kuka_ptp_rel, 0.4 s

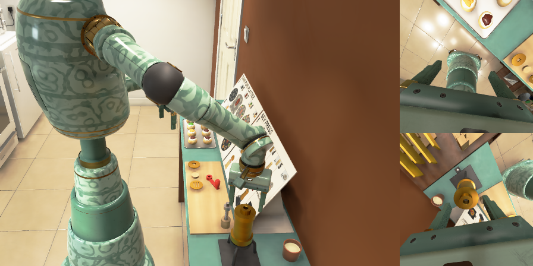R joints 36 91 -73 80 114 -62 141, 269 -635 215, 0 0 -100, -68 73 0, 73. L joints 12 -5 -34 92 50 -131 82, 346 35 142, 0 0 -100, 0 -100 0, 110. Torso joints 528. Base. Camera -252 -1186 881, 46 73 -51, 86 -51 4

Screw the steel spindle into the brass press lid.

R: PTP_REL {A1 0.13, A2 0.83, A3 1.96, A4 10.50, A5 -6.86, A6 -1.32, A7 -22.29}
R: GRIP(40.3)
